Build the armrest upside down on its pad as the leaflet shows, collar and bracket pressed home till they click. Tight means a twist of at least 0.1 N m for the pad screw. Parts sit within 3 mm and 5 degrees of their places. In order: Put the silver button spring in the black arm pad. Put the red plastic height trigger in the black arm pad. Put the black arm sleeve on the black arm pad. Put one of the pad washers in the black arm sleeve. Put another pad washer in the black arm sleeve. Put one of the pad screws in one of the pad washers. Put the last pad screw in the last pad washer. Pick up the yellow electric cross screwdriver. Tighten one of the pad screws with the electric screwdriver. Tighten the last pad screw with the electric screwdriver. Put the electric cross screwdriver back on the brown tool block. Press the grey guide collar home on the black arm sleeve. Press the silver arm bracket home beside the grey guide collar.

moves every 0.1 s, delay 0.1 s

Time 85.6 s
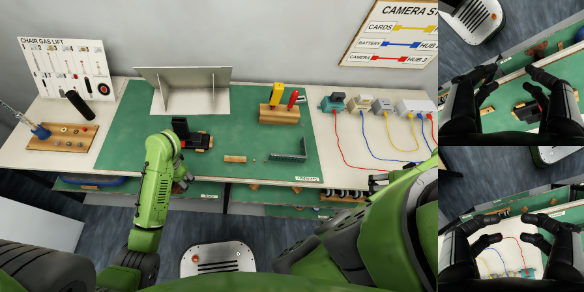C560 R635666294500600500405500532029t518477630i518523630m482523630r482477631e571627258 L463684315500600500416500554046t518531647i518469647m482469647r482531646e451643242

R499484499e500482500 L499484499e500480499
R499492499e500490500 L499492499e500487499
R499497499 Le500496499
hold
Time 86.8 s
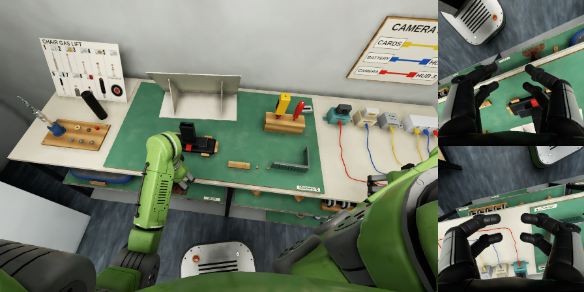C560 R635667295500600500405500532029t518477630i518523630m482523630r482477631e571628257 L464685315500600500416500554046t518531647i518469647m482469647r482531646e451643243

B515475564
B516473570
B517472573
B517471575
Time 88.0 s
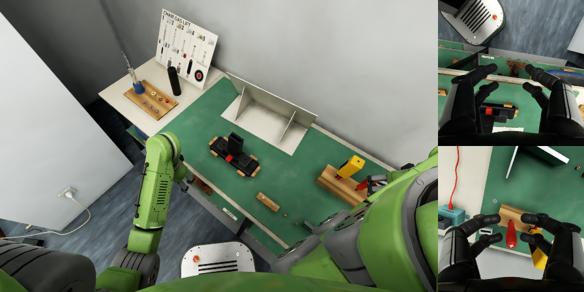C560 R634668294500600500405500532029t518477630i518523630m482523630r482477631e570627257 L463685314500600500416500554046t518531647i518469647m482469647r482531646e450643240

hold
hold
hold
hold
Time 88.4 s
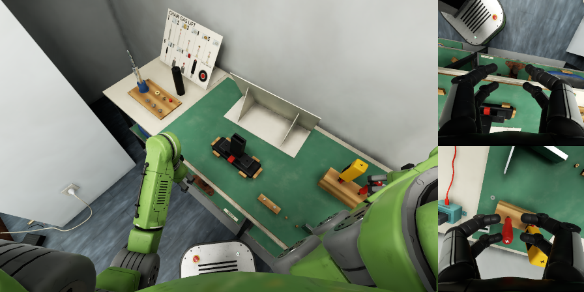C560 R635667294500600500405500532029t518477630i518523630m482523630r482477631e571627258 L464685315500600500416500554046t518531647i518469647m482469647r482531646e451643241

hold
R498486504500503500500
R495472510500506500500e501474504 Le500501500
R493464520500508500500e502463508 Le500502500
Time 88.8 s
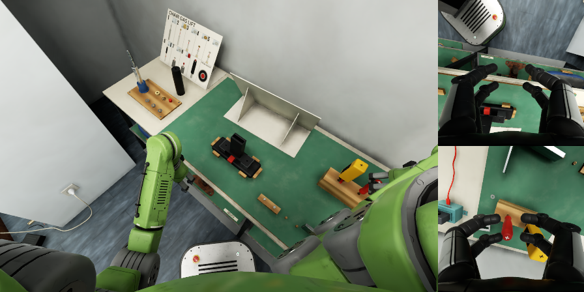C560 R634662296500600500407500536029t518477630i518523630m482523630r482477631e570623258 L463686315499600500416500554046t518531647i518469647m482469647r482531646e451643241

R491461529500509500500 L498500498
R494463535500510500500
R499467537500510500500
R509477534501509501500
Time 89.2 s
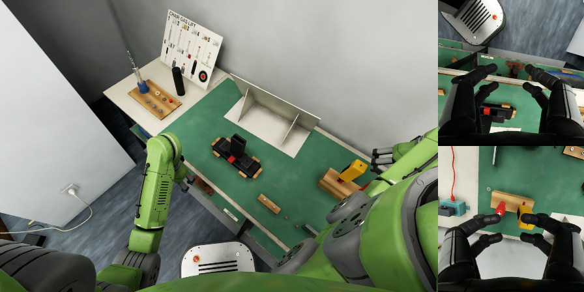C560 R633647311501600499413501550029t518477630i518523630m482523630r482477631e575609266 L464686315500600500416500554046t518531647i518469647m482469647r482531646e451644241

R518490527501508500500e521481521 Le500501500
R527509514501508500500e521494515
R532525503501509500500
R532536494501509499500
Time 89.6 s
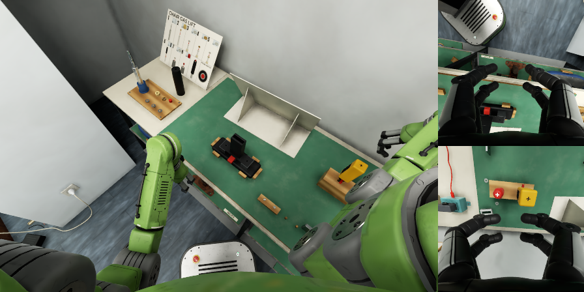C560 R643649319499600499421499561029t518477630i518523630m482523630r482477631e585604273 L464686314500600500416500554046t518531647i518469647m482469647r482531646e451644241

R528541490501508498500
R523546488501505498500
R519547488
R515549488
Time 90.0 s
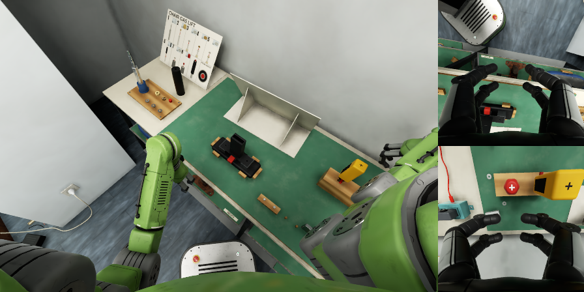C560 R654669315499600500426500567029t518477630i518523630m482523630r482477631e590612273 L463686314500600500416500554046t518531647i518469647m482469647r482531646e451644241

R512550490
R508550492
R505546494
R502535495
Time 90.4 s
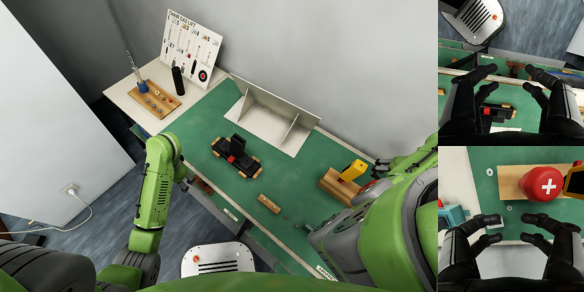C560 R658688313499600500426500567029t518477630i518523630m482523630r482477631e592617272 L463686314500600500416500554046t518531647i518469647m482469647r482531646e451644241

R500522497
R499512497500500499500
hold
hold
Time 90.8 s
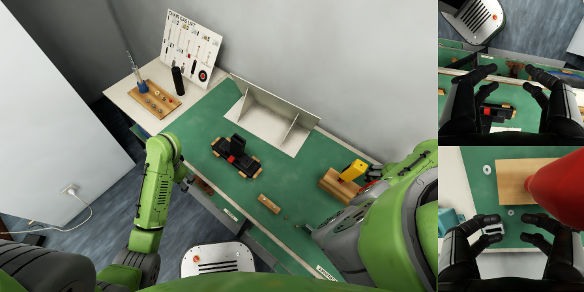C560 R658696312500600500426500567029t518477630i518523630m482523630r482477631e593620273 L463686314500600500416500554046t518531647i518469647m482469647r482531646e451644241

hold
R499501499 L499502499
R499507499e501510501 L499508499e500504500
R499516499e501515501 L499516499e500510499
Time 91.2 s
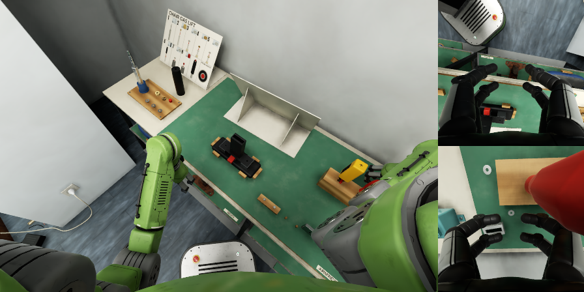C560 R658697312500600500425500567029t518477630i518523630m482523630r482477631e593621273 L463687315500600500416500554046t518531647i518469647m482469647r482531646e451644241

R499518499e501515500 L500518499e500514499
R500514499e501514501 L499515499e500514500
R500512499e501514500 L499513499e500514500
R499512499e501514500 L499513499e501514500
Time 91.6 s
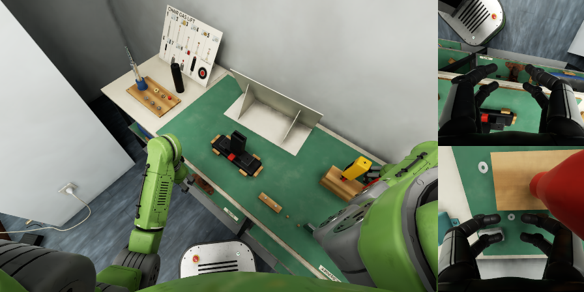C560 R658698312500600500425500567029t518477630i518523630m482523630r482477631e593621273 L463688314500600500416500554046t518531647i518469647m482469647r482531646e451644241

R499512499e501513501 L499513499e501513501
R499512499e501513501 L499513499e501513501
R499512499e501513501 L499512499e501513501
R499512499e501513500 L500512499e501513500
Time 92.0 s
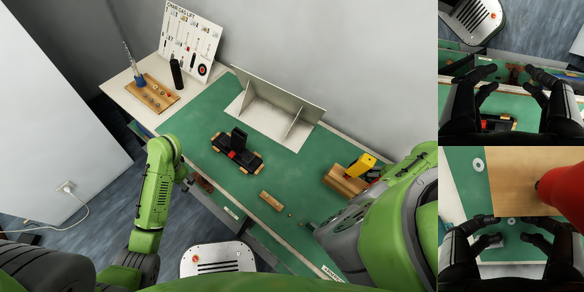C560 R658698312500600500425500567029t518477630i518523630m482523630r482477631e593621273 L463688315500600500416500554046t518531647i518469647m482469647r482531646e451644241

R499510499e501513500 L500511499e501513501
R499505499e500512500 L499507499e501512502
Re500506500 Le500505501
L499499499
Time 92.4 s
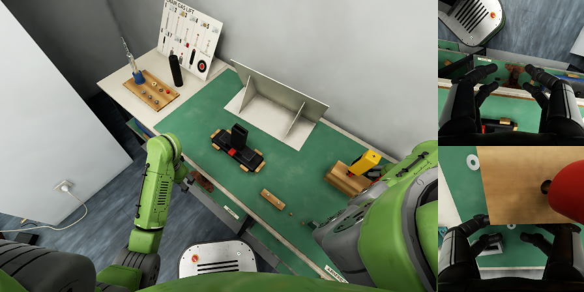C560 R658697312500600500426500567029t518477630i518523630m482523630r482477631e593621272 L463686314500600500416500554046t518531647i518469647m482469647r482531646e451644241

Re501499501 Le501500501
hold
R499500499
R499509499
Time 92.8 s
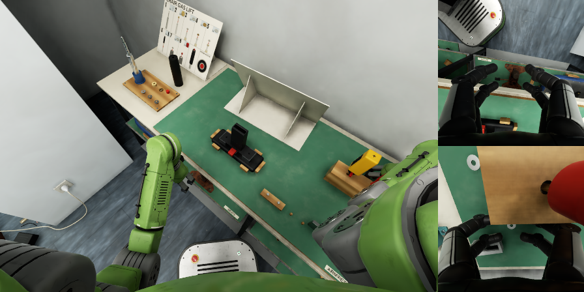C560 R658697312500600500426500567029t518477630i518523630m482523630r482477631e593621272 L463686315500600500416500554046t518531647i518469647m482469647r482531646e451644241

R499519499
R499519499501500500500
R499513499
R499506498
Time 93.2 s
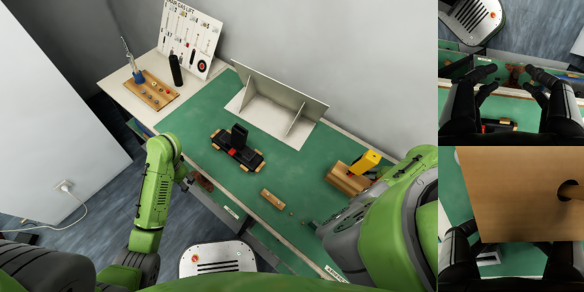C560 R658704312500600500425500567029t518477630i518523630m482523630r482478630e594622273 L463686314500600500416500554046t518531647i518469647m482469647r482531646e451644241

hold
Ri500500501m500500501r500499501
Rt500499501
Rt500501501i500499501m500498501r500501501
Rt500504501i500496501m500495501r500504501
Rt500505500i500495500m500495500
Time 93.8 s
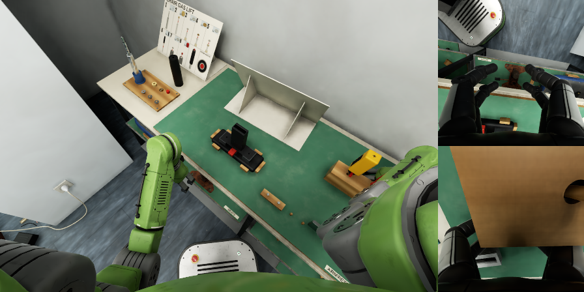C560 R659704312500600500425500567029t518478630i518522630m482522631r482478630e595622273 L464686315500600500416500554046t518531647i518469647m482469647r482531646e451644241

Rm500495500r500505500
Rt500503500i500495500m500495500r500505500
Rt500502500i500495500m500495500r500505500
Rt500502500i500495500m500495500r500505500
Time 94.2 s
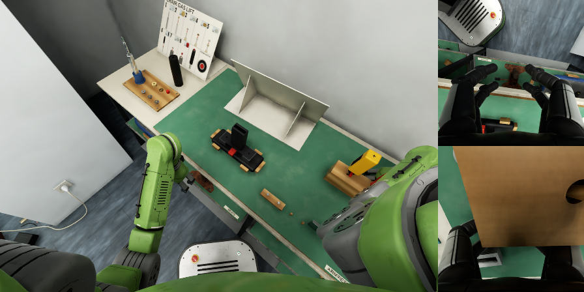C560 R659704312500600500426500567020t518482630i518518630m482517631r482481631e595622273 L464686315500600500416500554046t518531647i518469647m482469647r482531646e451644242

Rt500503500i500495500m500495500r500505500
R498502499t500504500i500495500m500495500r500505500
Ri500495500m500499500r500501500
Rt500504500i500495500
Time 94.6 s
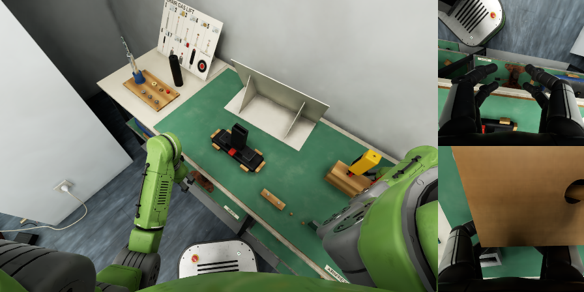C560 R659704312500600501425500567010t518486630i518512631m482514631r482485631e595622273 L464686315500600500416500554046t518531647i518469647m482469647r482531646e451644241

Rt500504500i500495500m500500499r500500499
Rt500504500i500495500
Rt500504500i500495500
hold
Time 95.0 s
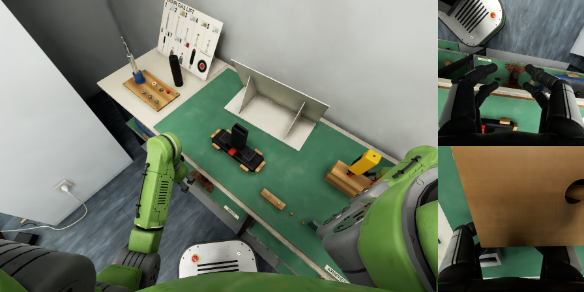C560 R659704312500600500425500567001t518490630i518507630m482514630r482485630e595622273 L464686315500600500416500554046t518531647i518469647m482469647r482531646e451644242

Rt500503500
Rt500503500
Rt500504500
hold
Rt500499500m500499500r500501500
Rt500501498i500495497m500496498r500504498
Rt500502498i500494497m500495498r500505498
hold
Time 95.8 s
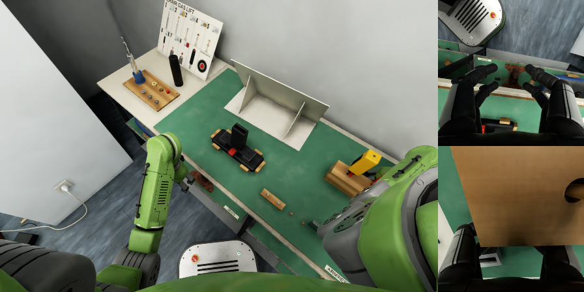C560 R659704312500600500425500567000t518492630i518505630m482514630r482485630e595622273 L464686315500600500416500554046t518531647i518469647m482469647r482531646e451644241

hold
R498497499
R498491499
R499484499
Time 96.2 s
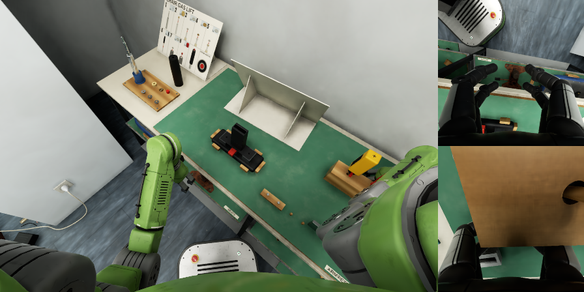C560 R658704312500600500425500567000t518492630i518504630m482514630r482485630e594622273 L463686315500600500416500554046t518531647i518469647m482469647r482531646e451644241

R499477499
R501465500
R502454502
R502448506
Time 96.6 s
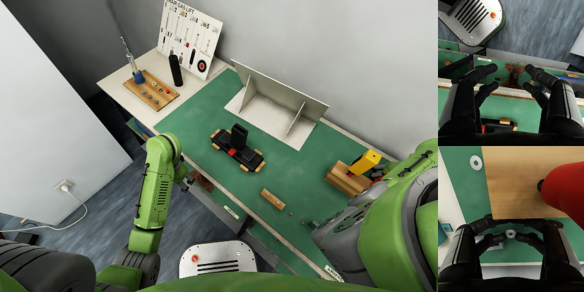C560 R659692313501600501426500567000t518492630i518504630m482514630r482485630e593621272 L463686314500600500416500554046t518531647i518469647m482469647r482531646e451644241

R501447509
R498447512t500501500i500498499m500497499r500503499
R492449514
R484452517
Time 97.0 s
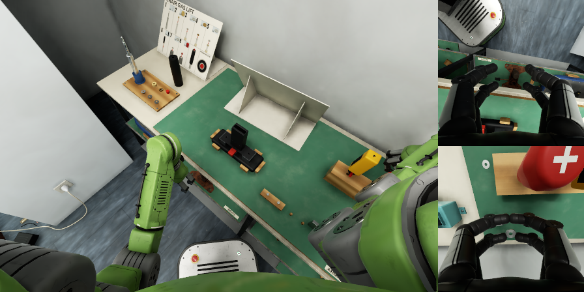C560 R658669317501600501426500567000t518492630i518504630m482513630r482485630e593613274 L463686315500600500416500554046t518531647i518469647m482469647r482531646e451644241

R477456518t500501499
R469461520
R463466521
R459471521
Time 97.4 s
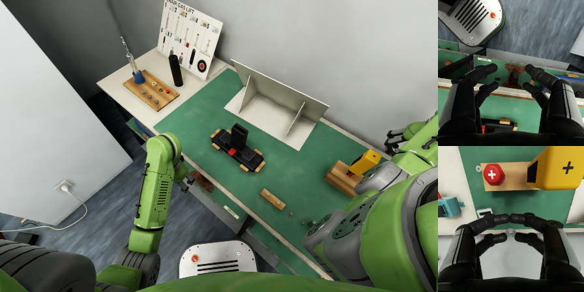C560 R646649327501600501426500567000t518492630i518505630m482513631r482485630e587604278 L463686314500600500416500554046t518531647i518469647m482469647r482531646e451644241

R456475521499503502500
R455479520497514504500
R454482520496526505500
R452485520495533505500e485477510 Le500501500
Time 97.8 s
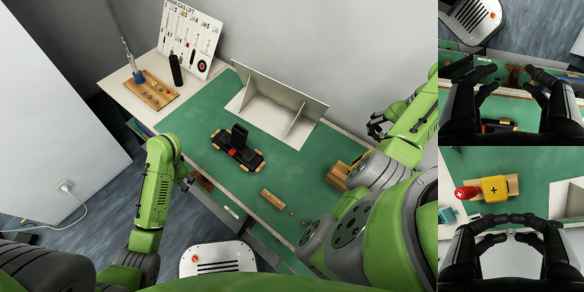C560 R627640336498600498441500581000t518492630i518505630m482513631r482485630e579595280 L464686314500600500416500554046t518531647i518469647m482469647r482531646e451644241

R451487519495535504500e485484510 Le500502501
R450489519495535503500e484490509
R450491519496534502500e483493508 Le500501501
R449493519497534500500e482498507
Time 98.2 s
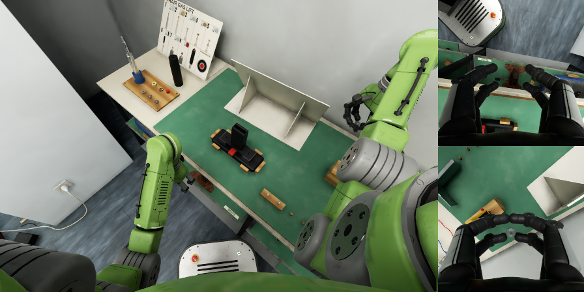C560 R608636344493600494483504598000t518492630i518505630m482513631r482485630e574591283 L464686314500600500416500554046t518531647i518469647m482469647r482531646e451644241

R448495518498534498500e480501506
R448496518499533497500e479504504
R449497518500533496500e479508504
R449500518502533495500e478511504
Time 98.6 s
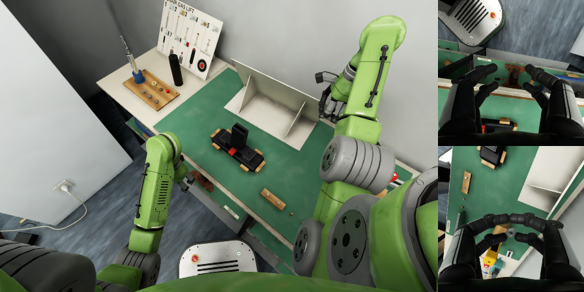C560 R584633354495600496539506592000t518492630i518505630m482513631r482485630e563591286 L464685314500600500416500554046t518531647i518469647m482469647r482531646e451644241

R449501517503531495500
R449502516502521497500
R450504517501509498500
R450507517501503499500e482505514 Le500492499
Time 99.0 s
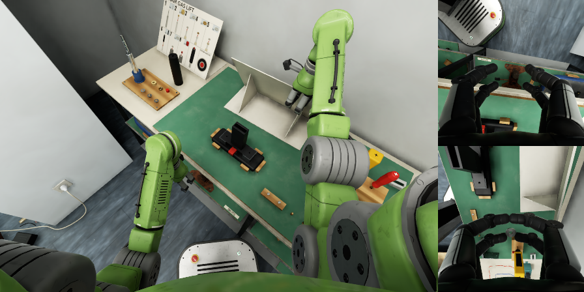C560 R562633362501600499566500575000t518492630i518505630m482513631r482485630e553591289 L464684314500600500416500554046t518531647i518469647m482469647r482531646e451644242

R450509516
R451512515
R452515515
R453517514
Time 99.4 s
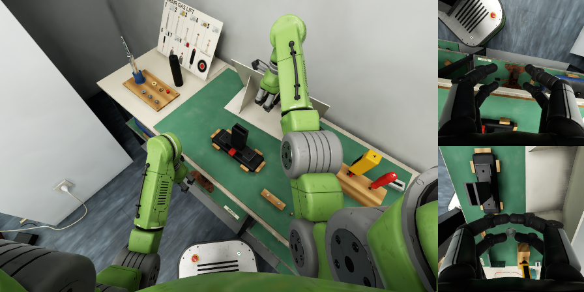C560 R541641370501600499567500574000t518492630i518505630m482513631r482485630e545594295 L464686314500600500416500554046t518531647i518469647m482469647r482531646e451644241

R453521512
R456526509e482513511
R459531507 Le500500501
R464536504
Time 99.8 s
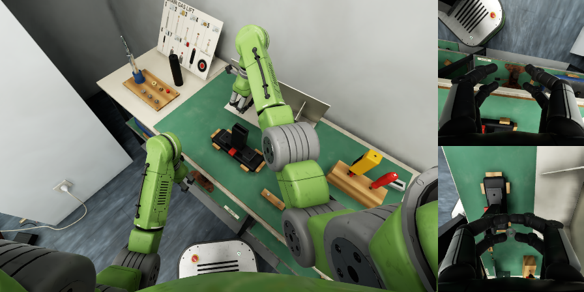C560 R523650374501600499567500574000t518492630i518505630m482513631r482485630e539596299 L464686314500600500416500554046t518531647i518469647m482469647r482531646e451643241

R469540500
R476545494
R482547490
R488545487
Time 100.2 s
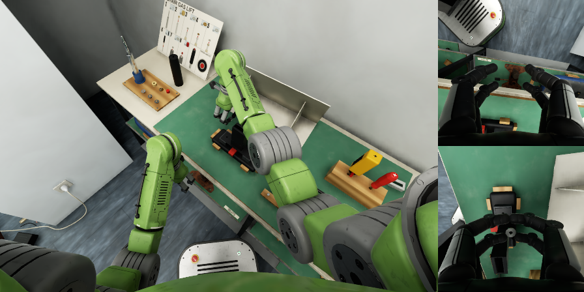C560 R509671373501600499567500574000t518492630i518505630m482513631r482485630e532605300 L464686314500600500416500554046t518531647i518469647m482469647r482531646e452644241

R493540487e499523490
R497528490e501517492
R500517493e501510495
R501506497e501505498 Le500497500
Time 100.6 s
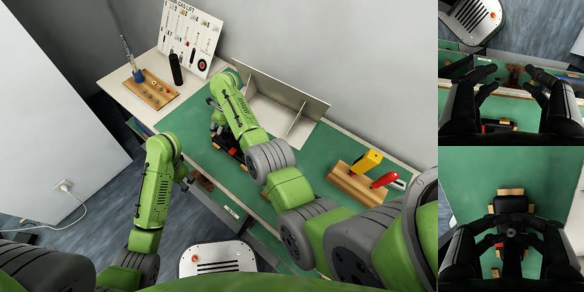C560 R507682370501600500567500575000t518492630i518505630m482513631r482485630e531611297 L464685314500600500416500554046t518531647i518469647m482469647r482531646e451643241

R501502498
hold
hold
hold
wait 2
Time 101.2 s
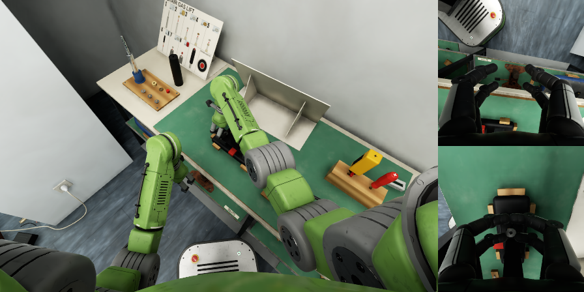C560 R507684369501600500566499575000t518492630i518505630m482513631r482485630e531613296 L464686314500600500416500554046t518531647i518469647m482469647r482531646e451643241

hold
R503508498500500501500
R505516497
R504515497
R502509499
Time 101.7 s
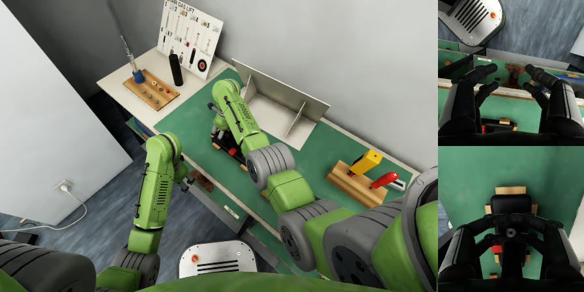C560 R508689369500600500567500575000t518492630i518505630m482513631r482485630e532614296 L464686314500600500416500554046t518531647i518469647m482469647r482531646e451643241

hold
R500501499
hold
hold
hold
